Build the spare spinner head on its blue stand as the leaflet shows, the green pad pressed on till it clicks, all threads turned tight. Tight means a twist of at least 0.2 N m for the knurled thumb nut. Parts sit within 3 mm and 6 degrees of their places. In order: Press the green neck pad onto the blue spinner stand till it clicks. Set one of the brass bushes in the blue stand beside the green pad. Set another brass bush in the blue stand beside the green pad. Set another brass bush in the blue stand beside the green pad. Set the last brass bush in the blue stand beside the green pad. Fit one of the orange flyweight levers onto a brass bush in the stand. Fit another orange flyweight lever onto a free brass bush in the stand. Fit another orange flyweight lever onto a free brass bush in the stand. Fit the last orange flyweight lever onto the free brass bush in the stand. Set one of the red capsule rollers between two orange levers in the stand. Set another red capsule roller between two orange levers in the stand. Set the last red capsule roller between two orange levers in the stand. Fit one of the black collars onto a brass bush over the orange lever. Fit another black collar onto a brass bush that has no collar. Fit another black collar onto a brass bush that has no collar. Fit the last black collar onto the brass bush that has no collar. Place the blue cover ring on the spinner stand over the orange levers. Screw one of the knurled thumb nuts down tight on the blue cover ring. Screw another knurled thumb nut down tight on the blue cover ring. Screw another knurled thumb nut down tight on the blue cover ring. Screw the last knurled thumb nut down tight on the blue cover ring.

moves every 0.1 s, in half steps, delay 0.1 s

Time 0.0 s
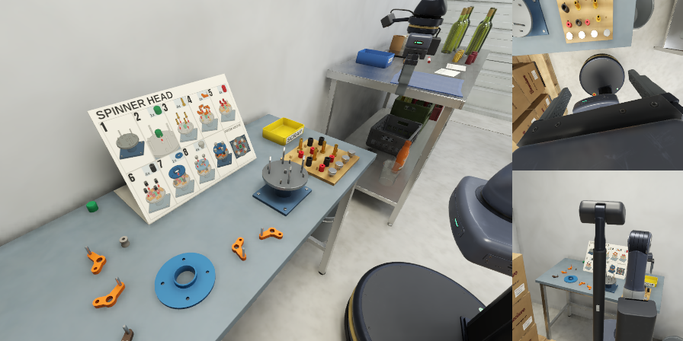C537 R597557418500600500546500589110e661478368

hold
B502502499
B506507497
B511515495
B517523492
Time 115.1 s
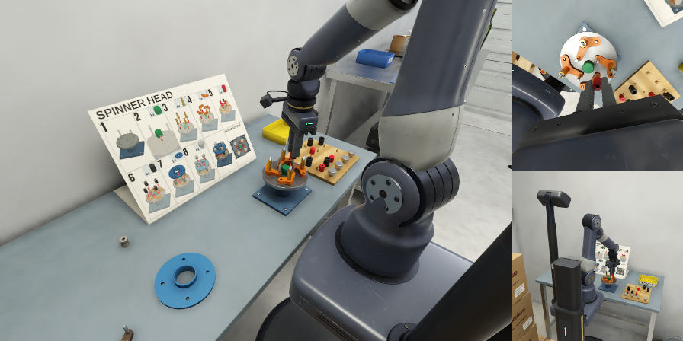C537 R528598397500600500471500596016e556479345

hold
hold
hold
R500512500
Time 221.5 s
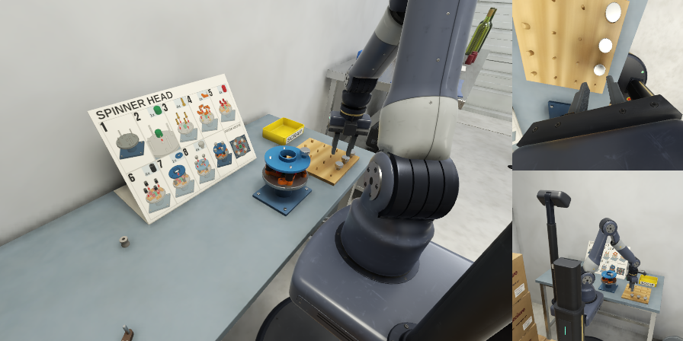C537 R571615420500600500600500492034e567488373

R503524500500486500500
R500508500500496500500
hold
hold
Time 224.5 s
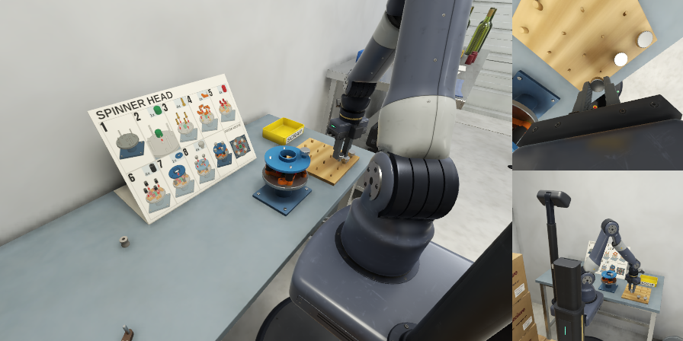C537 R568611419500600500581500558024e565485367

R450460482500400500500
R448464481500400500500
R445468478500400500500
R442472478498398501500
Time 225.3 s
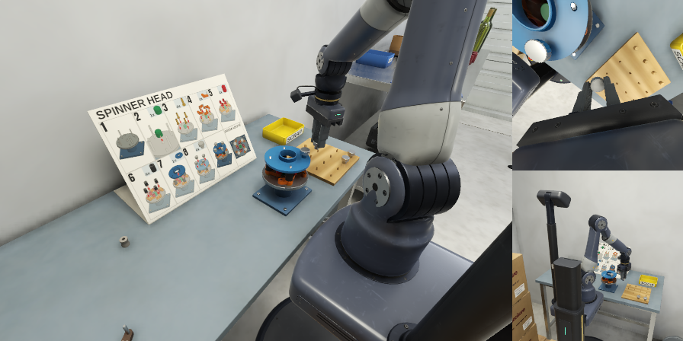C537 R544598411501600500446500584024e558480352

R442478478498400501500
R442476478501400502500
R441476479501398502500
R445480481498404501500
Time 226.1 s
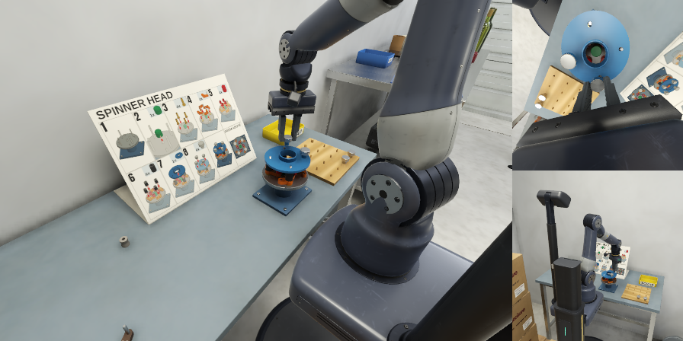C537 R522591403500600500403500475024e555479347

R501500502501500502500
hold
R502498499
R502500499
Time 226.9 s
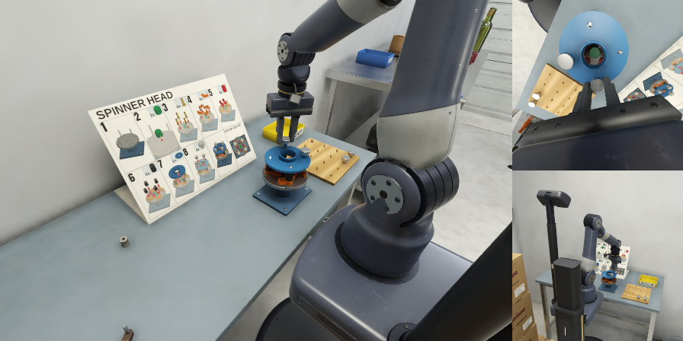C537 R522593403499600499403499474024e555479347

R501506502
R502504499500508500500
R502504499500546500500
R502504499499586498500
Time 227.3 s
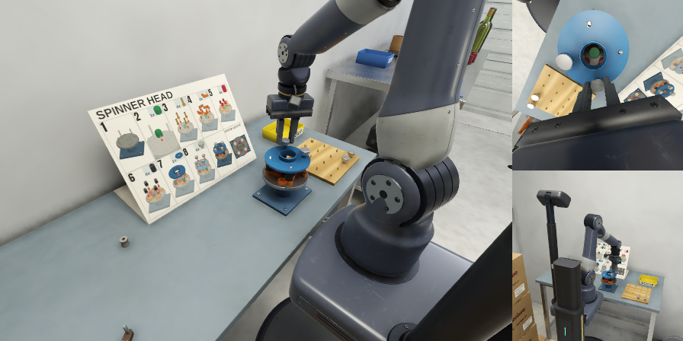C537 R522593403499600500402499480024e555479348

R502504499499606498500
R502504499497610497500
R502504499497612497500
R502502499499610498500
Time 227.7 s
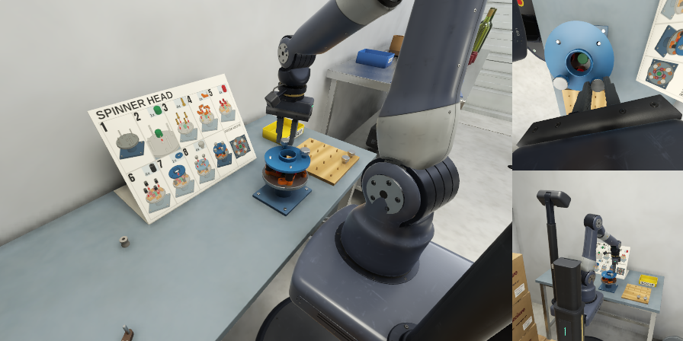C537 R522593403499600500416499554024e554479348

R502502499499610498500
R500504497499612498500
R500504497499610498500
R500504497497610500500
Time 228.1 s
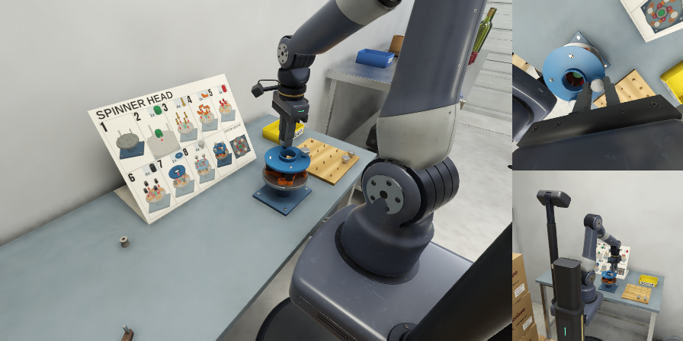C537 R522593403500600501483499598024e554479347

R500504497497610500500
R500504497498612501500
R500504497498610501500
R500504497497610500500
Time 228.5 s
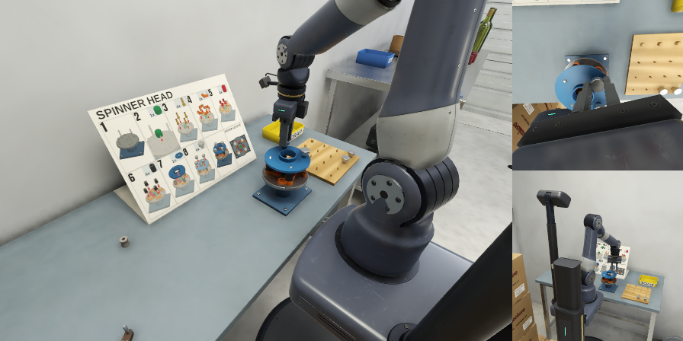C537 R522593403500600501560499580024e554479347

R500504497497610500500
R500504497498610501500
R500504497500610500500
R499504498500608500500
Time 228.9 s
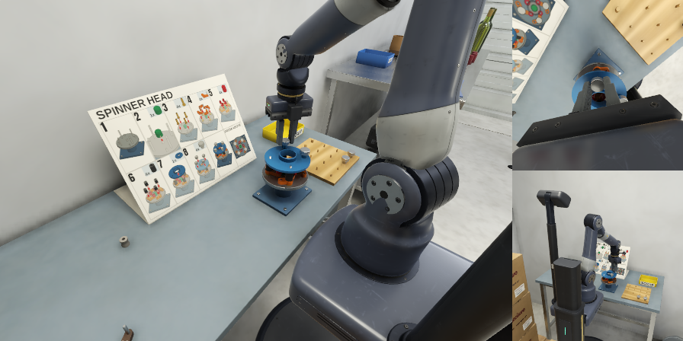C537 R522593403501600501599499510024e554480348

R499504498498610501500
R499504498498612501500
R500504497500612500500
R500504497501612502500
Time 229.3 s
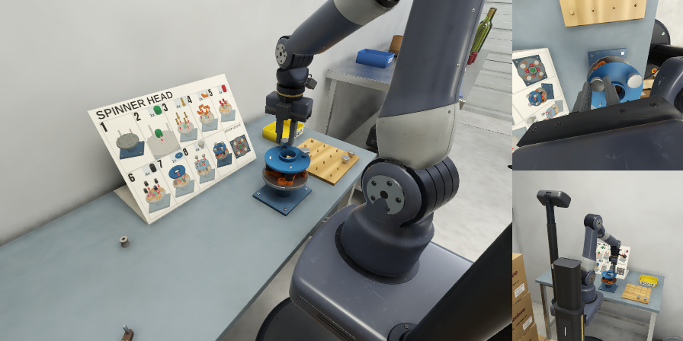C537 R522593403501600500576499434024e554480348

R500504497501610502500
R502504499498612501500
R502502499498612501500
R502502499500610500500
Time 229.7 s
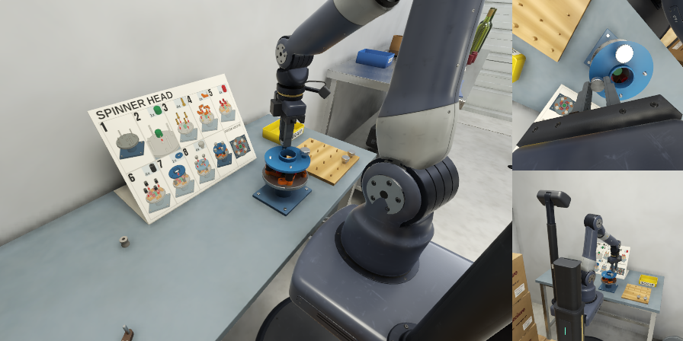C537 R522593403500600500504500400024e554480348

R502500499498610501500
R502498499498604501500
R502498499500564500500
R502498499500524500500
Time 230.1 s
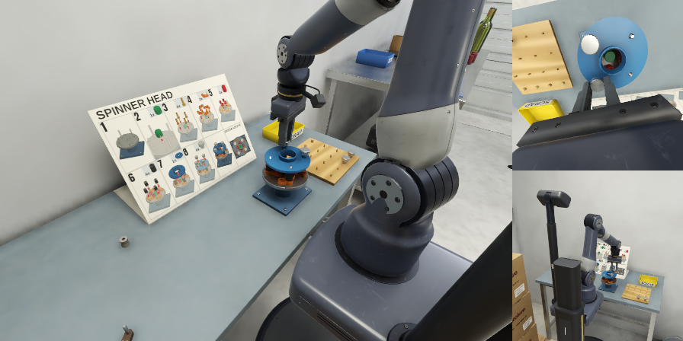C537 R522593403500600500434500425024e554480348

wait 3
R502496499
hold
hold
R502498499500450500511
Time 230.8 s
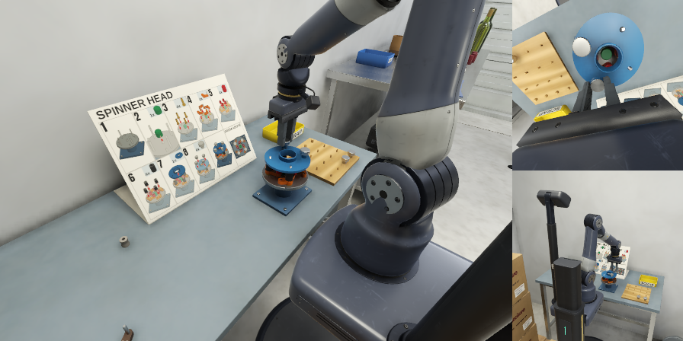C537 R522593403500600500431500428024e554480348

R503502497500402500500
R502502499500382500500
R500500500500380500500
R500500500502380499500
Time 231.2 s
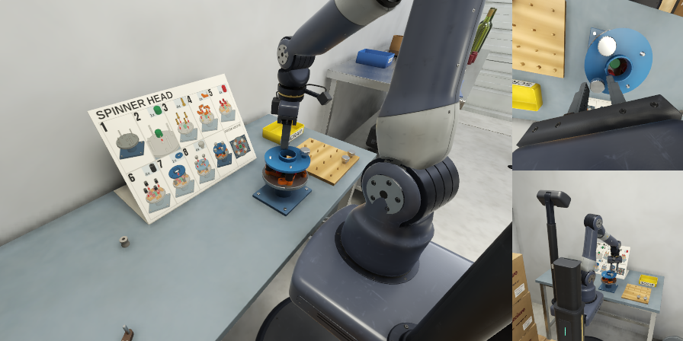C537 R522594403500600500504500400035e554480348

R500500500502382499500
R500498500500378500500
R500498500499380498500
R500500500500382500500
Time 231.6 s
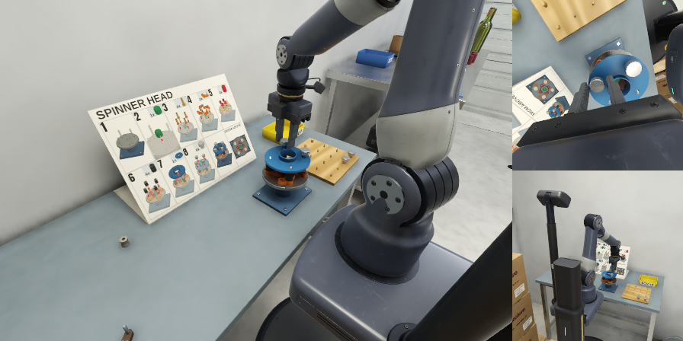C537 R522593403501600500581499441035e554480348

R500500500500384500500
R500500500500382500500
R500500500500382500500
R502500499498380501500
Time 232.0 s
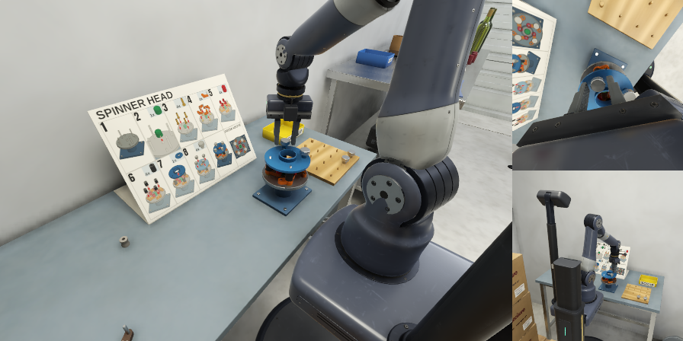C537 R522594403500600500597500525035e554480348

R502500499500382500500
R501500502500382500500
R502498499500382500500
R502498499500382500500
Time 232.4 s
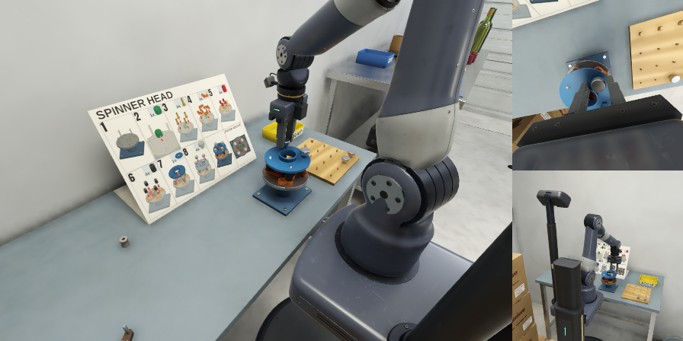C537 R522594403500600500541500591035e554480348

R502500499500382500500
R501500502500380500500
R501498502500380500500
R500498500500380500500
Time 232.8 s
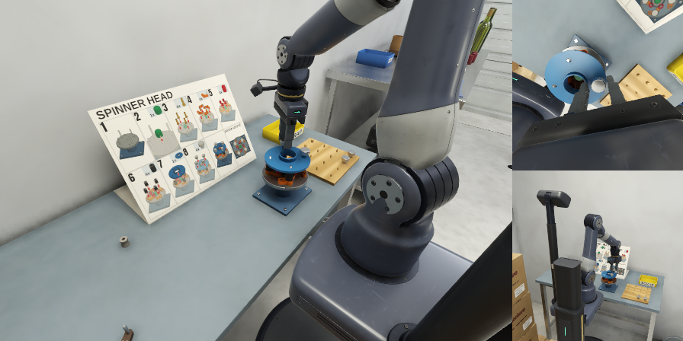C537 R522593403500600500456500590035e554480348

R500500500501380502500
R503500500501382502500
R503500500501396502465
R500500500500478500500
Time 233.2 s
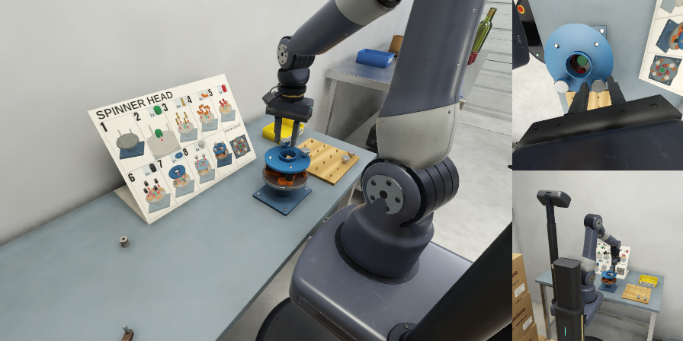C537 R522594403499600500404499526035e554480348

R500500500499560498500
R500500500499602498500
R502500499502610499500
R502500499500612497500
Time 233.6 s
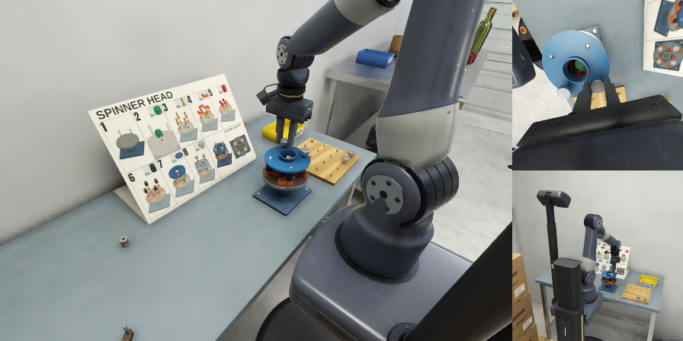C537 R522594403500600500436500577024e554480348

R502500499499610498500
R502500499500612500500
R502500499498608501500
R503500497498608501500
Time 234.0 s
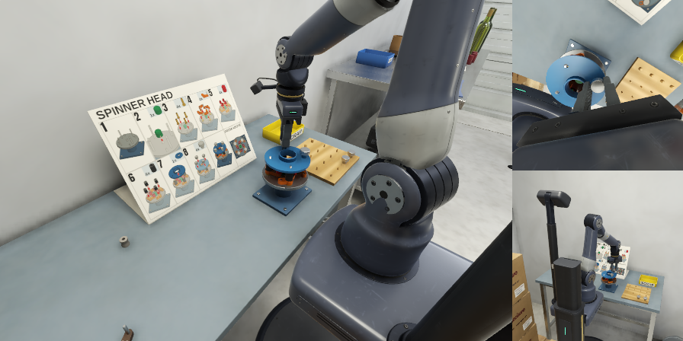C537 R522594403500600500512500599024e554480348

R503500497500610500500
R503500497499608498500
R502500496497610500500
R500500497500612500500
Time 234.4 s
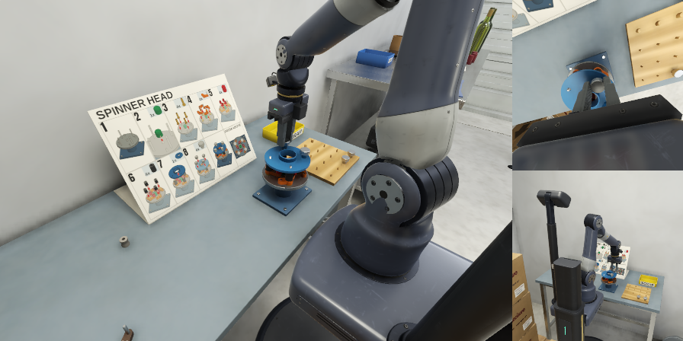C537 R522594403500600500581500559024e554480348

R500500497500612500500
R500500497498612501500
R500500497498610501500
R500500497498610501500
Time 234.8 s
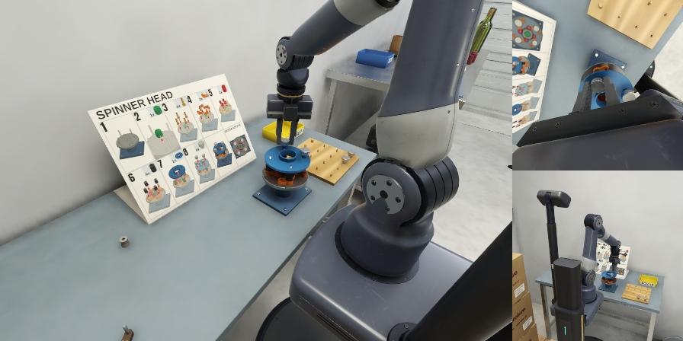C537 R522594403501600500598499480024e554480348

R500500497498610501500
R500500497498612501500
R500500497498610501500
R500500497498610501500
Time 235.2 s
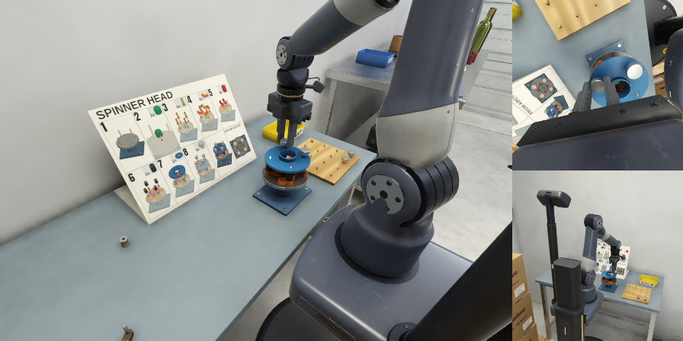C537 R522594403501600500552499415024e554480348

R500500497500610500500
R500500497500612500500
R499500498500610503500
R500500500500610503500
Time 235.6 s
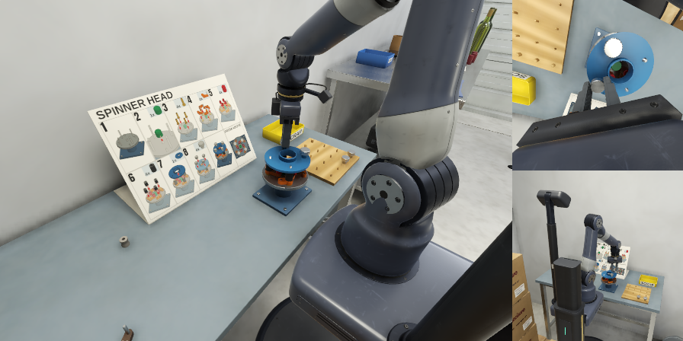C537 R522594403500600500473500404024e554480348

R500502500498602501500
R500502500500566500500
R500500500500524500500
R500500500498504501500
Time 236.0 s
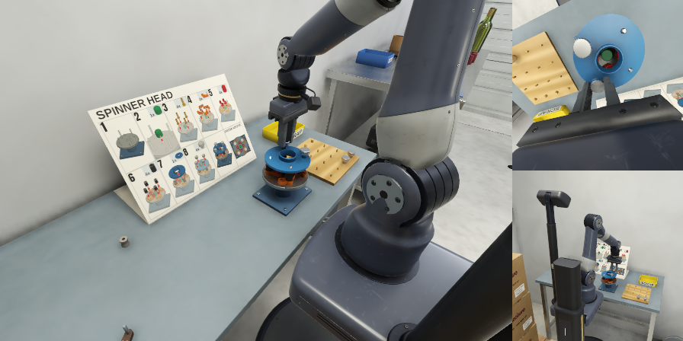C537 R522594403500600500431500428024e554480348

hold
hold
R500500500500450500511
R500500500500402500500
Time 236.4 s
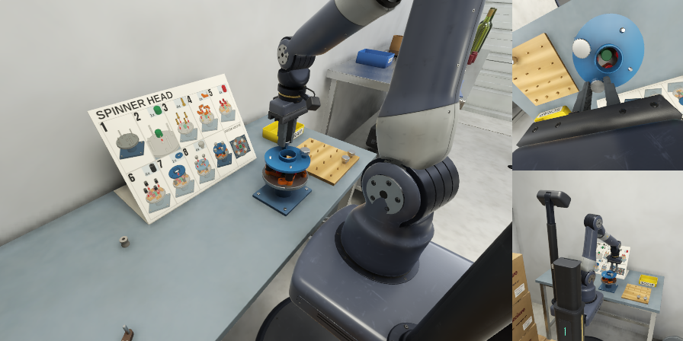C537 R522594403500600500442500419030e554480348

R500500500500384500500
R500500500500380500500
R500500500500382500500
R500500500500380500500
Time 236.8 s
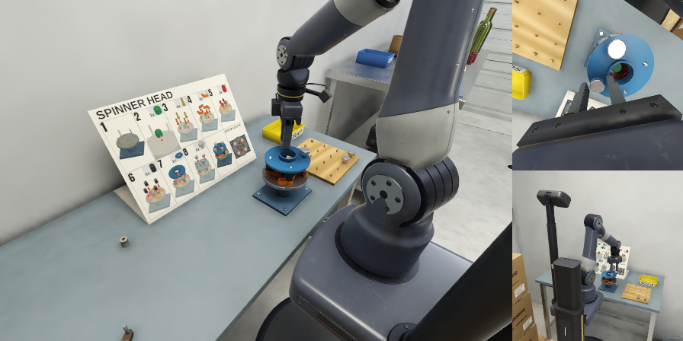C537 R522594403500600500525500403035e554480348

R500500500500380500500
R500498500500380500500
R500498500500380500500
R502500499500384500500
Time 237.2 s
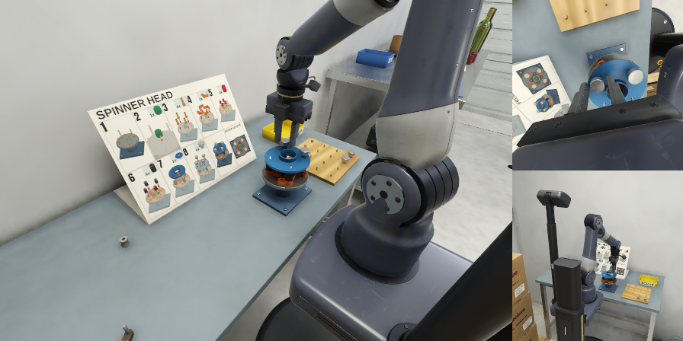C537 R522594403500600500591500459035e554480348

R502500499500384500500
R500500500500382500500
R500500500500380500500
R500500500500382500500
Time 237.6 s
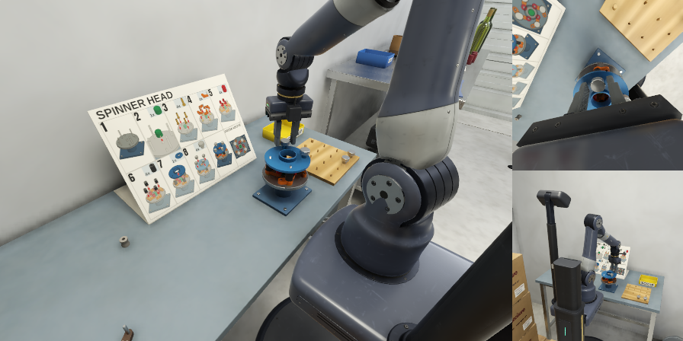C537 R522594403500600500589500545035e554480348

R502498499500382500500
R503498500500382500500
R503500500500380500500
R500500500500380500500
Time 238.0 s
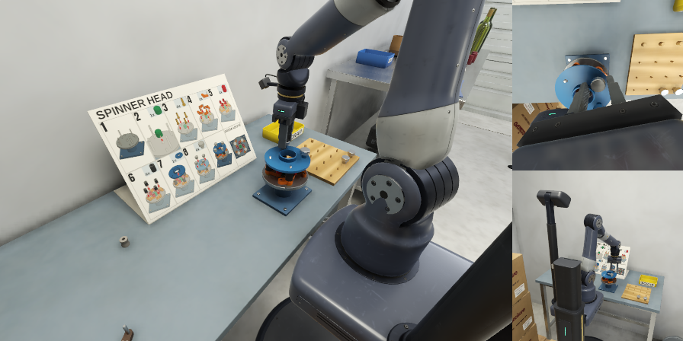C537 R522594403500600500522500598035e554480348

R500500500500380500500
R500500500500380500500
R503500500500380500500
R503498500500380500500
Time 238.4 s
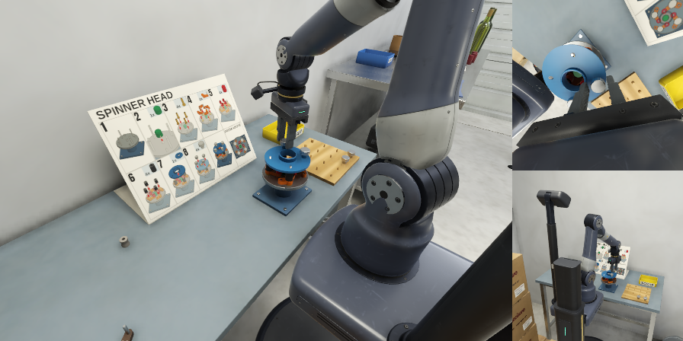C537 R522594403500600500438500578035e554480348

R503500500501380502500
R500500500501396502465
R500500500500476500500
R500498500499560498500
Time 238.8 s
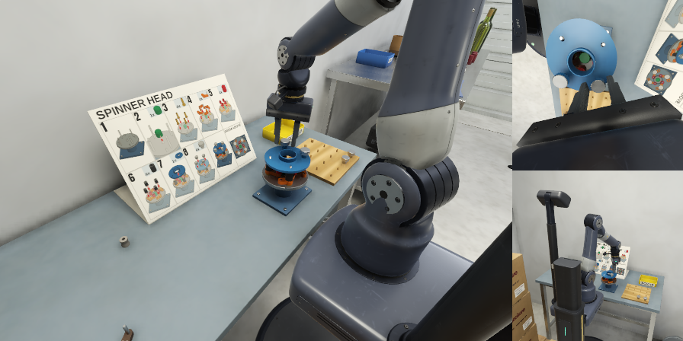C537 R522594403500600500404500529035e554480348

R500498500499602498500
R500500500500610500500
R502500499500610500500
R502500499500610500500
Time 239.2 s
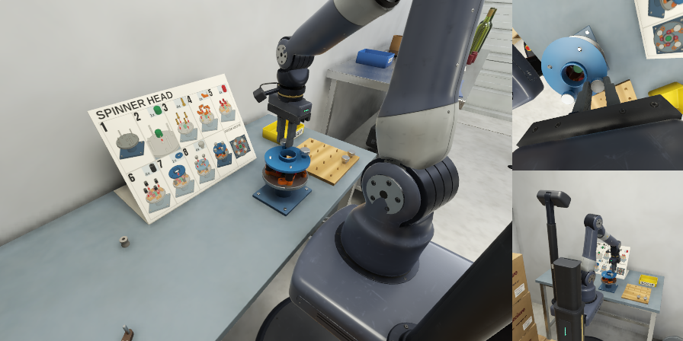C537 R522594403500600500453500588024e554480348

R502500499500610500500
R502502499500610500500
R502502499500610500500
R502502499499610498500
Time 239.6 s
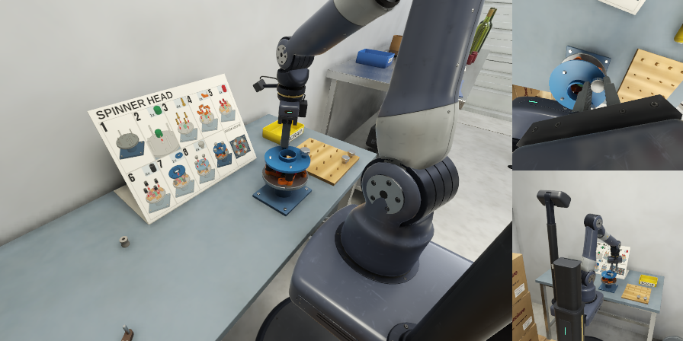C537 R522594403500600500534500594024e554480348

R502502499499608498500
R502502499500610500500
R500500497500610500500
R500500497500610500500
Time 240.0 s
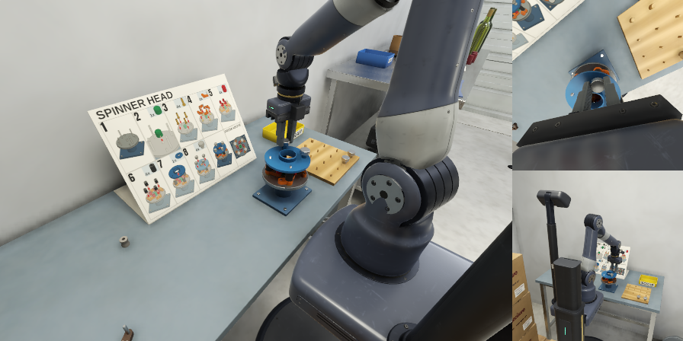C537 R522594403500600500592500540024e554480348

R500500497500610500500
R500502497500610500500
R500502497500610500500
R500502497500610500500
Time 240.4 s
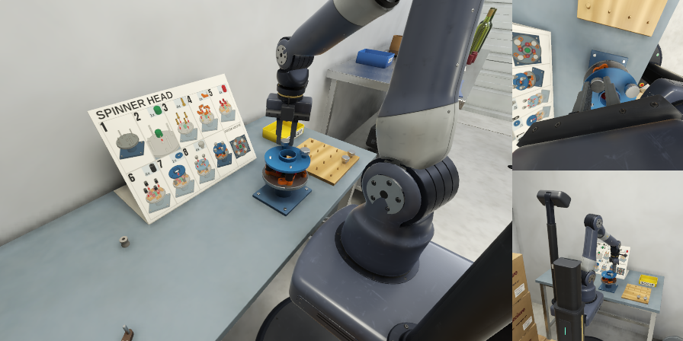C537 R522594403501600500592500460024e554480348

R500502497498610501500
R500502497498610501500
R500502497498612501500
R502502499500610500500
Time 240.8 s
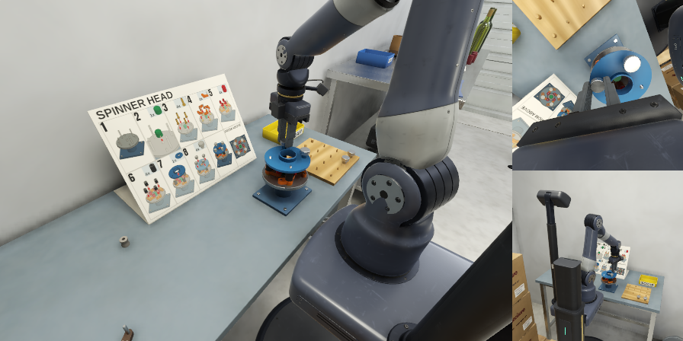C537 R522594403500600500534500406024e554480348

R502502499500612500500
R502502499498610501500
R502502499500608503500
R502502499498600501500
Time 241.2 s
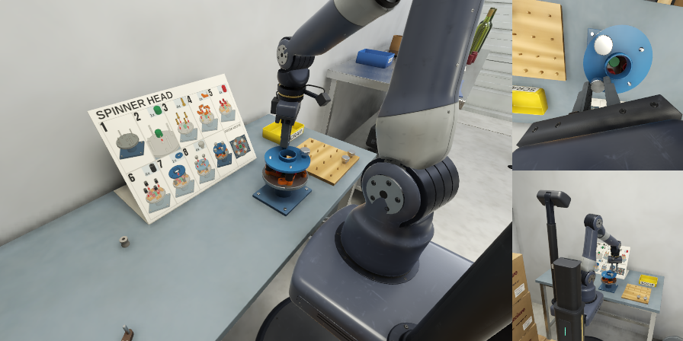C537 R522594403499600500454500411024e554480348

R502502499500566500500
R502502499499524498500
hold
hold
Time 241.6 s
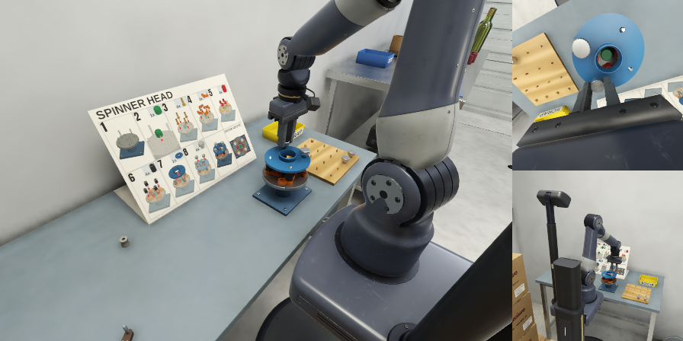C537 R522594403500600500430500429024e554480348

R502502499500450500511
R500502500500400500500
R500502500500380500500
R500500500502380499500
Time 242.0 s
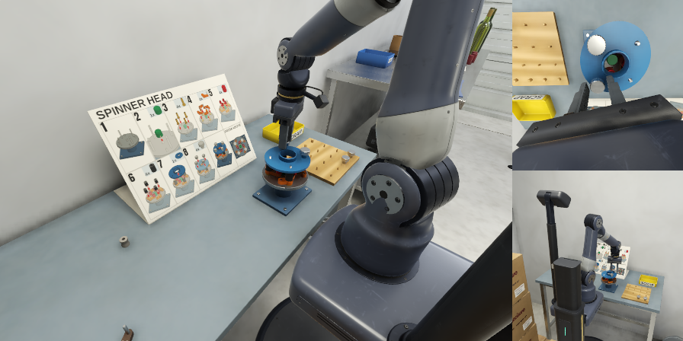C537 R522594403500600499481499402035e554480348

R500498500502382499500
R500498500500382500500
R500498500500380500500
R500500500500382500500
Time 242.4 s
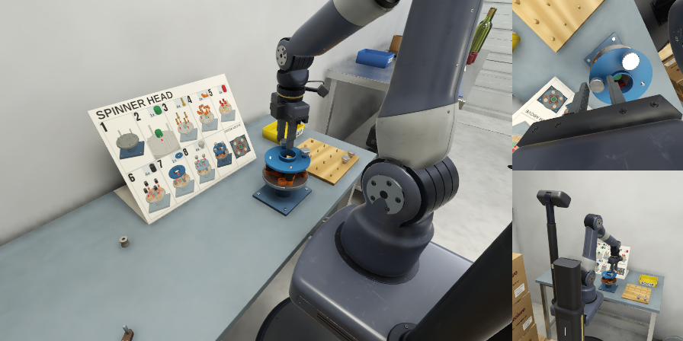C537 R522594403500600500565500424035e554480348

R500500500500382500500
R500500500499382498500
R501498502499382498500
R501500502500382500500
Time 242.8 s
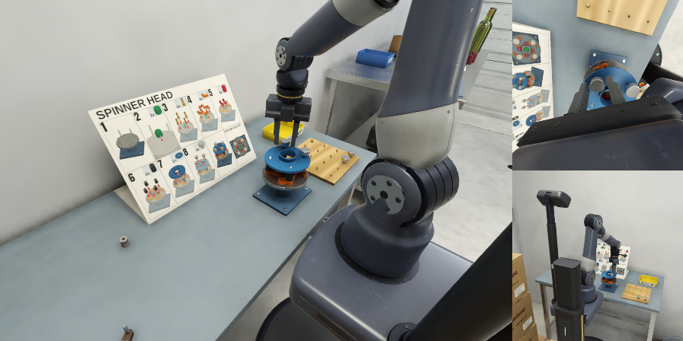C537 R522594403501600500600499502035e554480348

R502500499498382501500
R502500499498382501500
R502500499500380500500
R502500499500382500500
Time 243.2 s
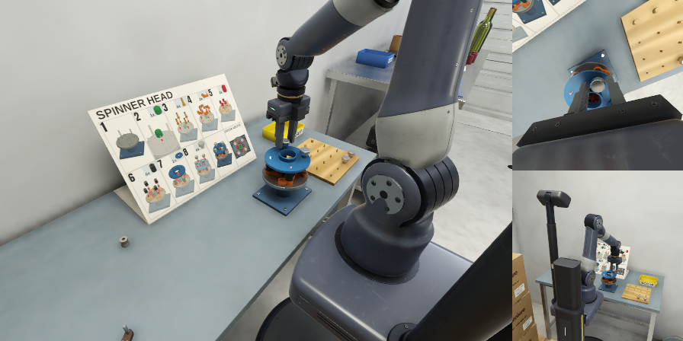C537 R522594403500600500562500579035e554480348

R500498500500382500500
R500500500500380500500
R500500500500380500500
R503500500500380500500
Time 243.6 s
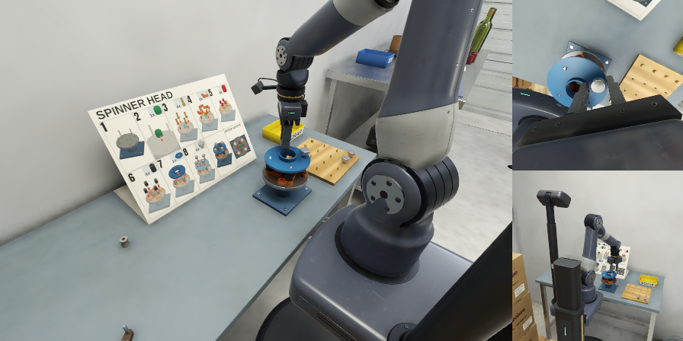C537 R522594403501600500478500598035e554480348

R501498502500380500500
R501498502501380502500
R502500499500382503500
R502500499498398501465
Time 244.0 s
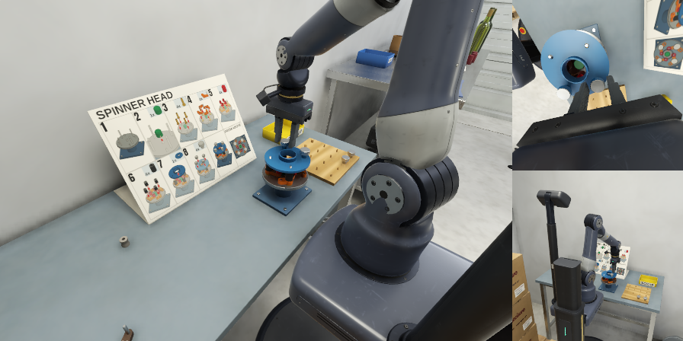C537 R522594403500600500410500544035e554480348

R500500500500480500500
R500500500502570499500
R502500499502612499500
R502500499499620498500
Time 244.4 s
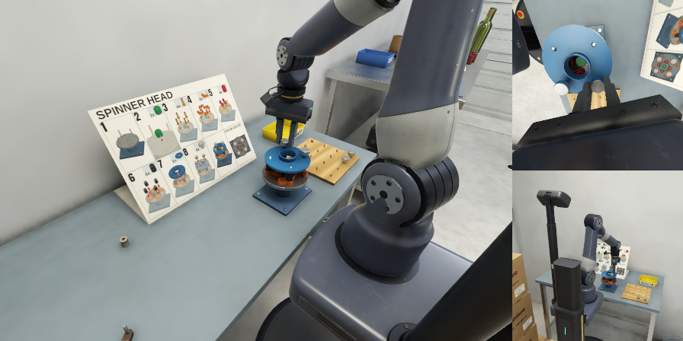C537 R522594403500600500425500566024e554480348

R502500499499618498500
R502500499500618500500
R502500499500620500500
R502500499500620500500
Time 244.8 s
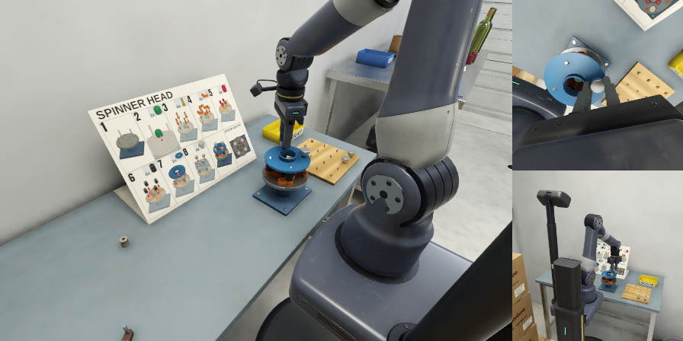C537 R522594403500600500504500600024e554480348

R502500499500620500500
R502500499500620500500
R502500499500620500500
R502500499500618500500
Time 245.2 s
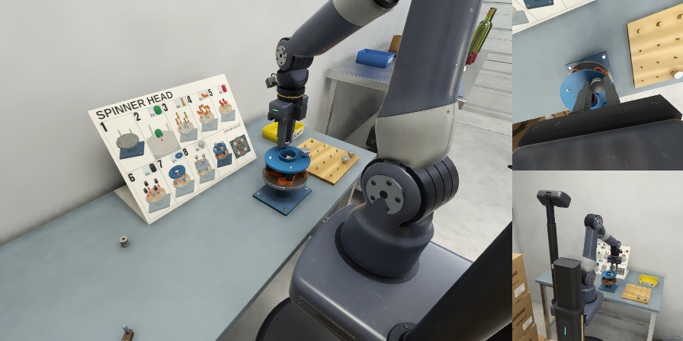C537 R522594403500600500580500559024e554480348

R502500499500618500500
R502500499500618500500
R502500499500620500500
R500500497500620500500
